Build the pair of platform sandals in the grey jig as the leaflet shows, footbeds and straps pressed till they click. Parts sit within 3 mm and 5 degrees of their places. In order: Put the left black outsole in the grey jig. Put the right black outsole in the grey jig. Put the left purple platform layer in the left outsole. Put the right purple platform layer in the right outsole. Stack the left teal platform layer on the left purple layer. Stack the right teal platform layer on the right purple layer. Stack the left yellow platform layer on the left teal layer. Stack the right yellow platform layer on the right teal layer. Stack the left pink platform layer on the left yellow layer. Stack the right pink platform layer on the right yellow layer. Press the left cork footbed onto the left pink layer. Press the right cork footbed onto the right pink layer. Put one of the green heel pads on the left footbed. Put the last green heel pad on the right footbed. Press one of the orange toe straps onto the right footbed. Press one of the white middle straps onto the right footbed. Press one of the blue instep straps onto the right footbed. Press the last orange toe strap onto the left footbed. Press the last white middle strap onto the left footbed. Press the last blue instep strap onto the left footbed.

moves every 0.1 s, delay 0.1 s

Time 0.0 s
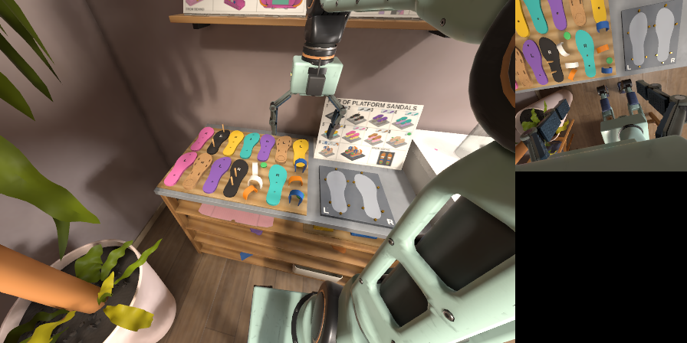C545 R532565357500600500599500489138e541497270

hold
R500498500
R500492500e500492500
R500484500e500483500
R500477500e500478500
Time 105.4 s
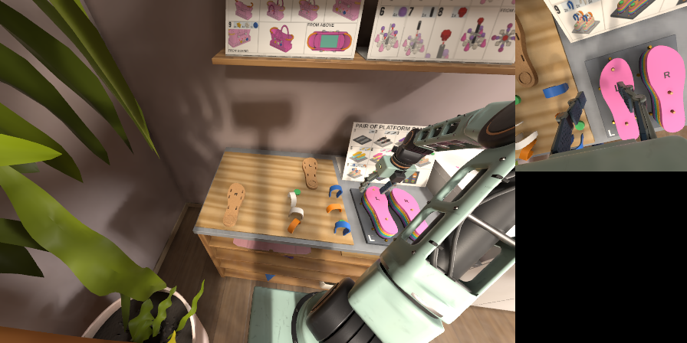C545 R623643374501599514599501487073e591524298

R458497533497500501500e485505523
R457499533497500501500
R459502532497499501500
R458506532497499500500
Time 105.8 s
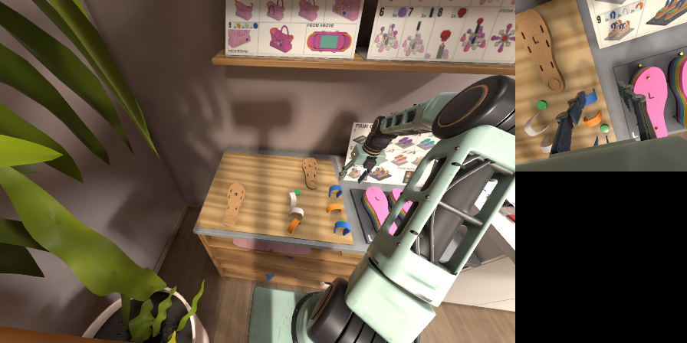C545 R605643388500600509599501487073e584527309

R458511532497500500500
R459514531497500501500
R461515531497500501500
R461515531497500501500
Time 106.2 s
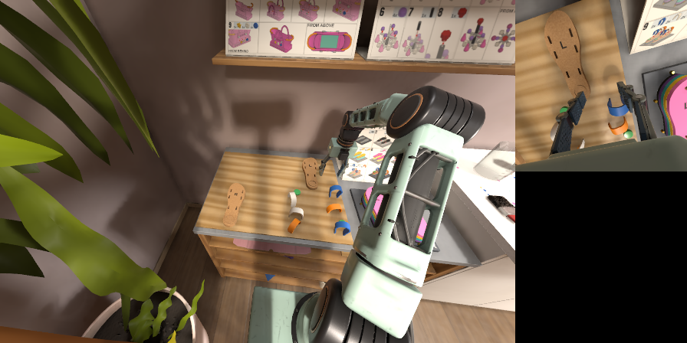C545 R587647402499600504599501487073e576534321

R463514528497500500500
R472510521
R481507514
R492503507500500501500
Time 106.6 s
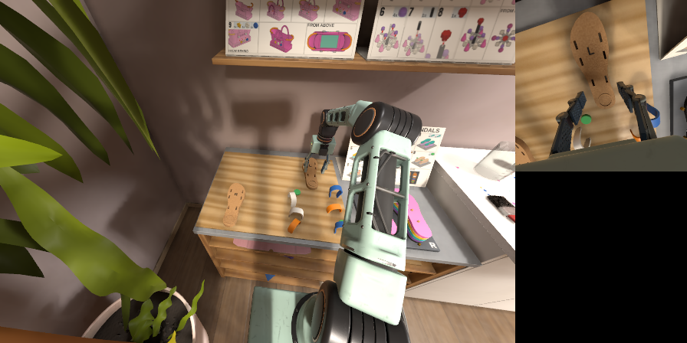C545 R573653412499600499599501487073e568545332

hold
hold
hold
hold
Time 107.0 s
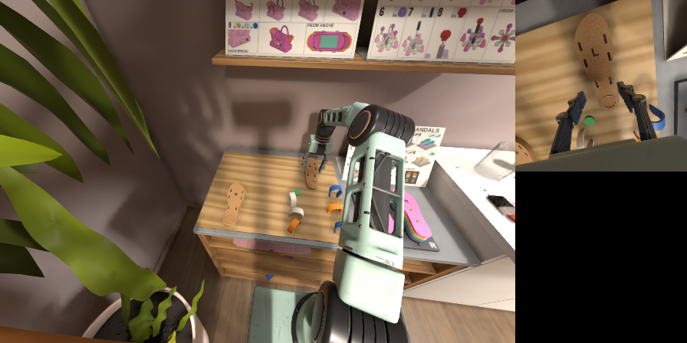C545 R571653413498600499599502487073e567547334

hold
R502509501501499499500
R503518502
R503523502
R502523502
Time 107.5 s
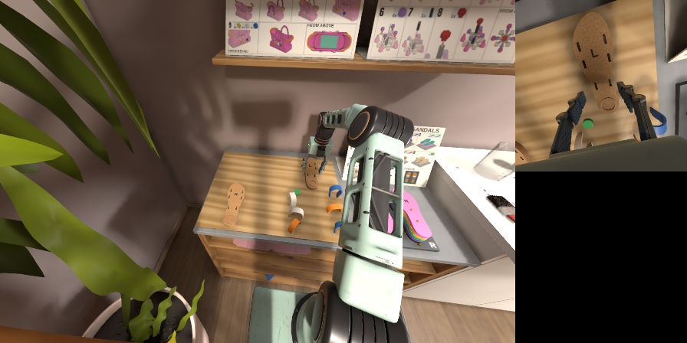C545 R572657414499600500599501488073e567549335

R501519502501499500500
R500515500
R500509499
hold
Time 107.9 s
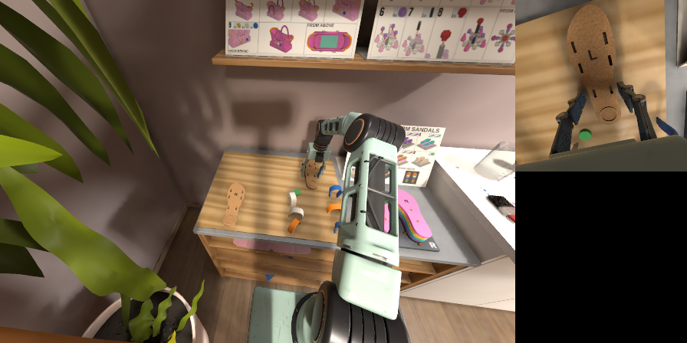C545 R573665414499600500599501489073e568554337

hold
R500499500500500500460
R500500500500500500460
R500500500500500500460
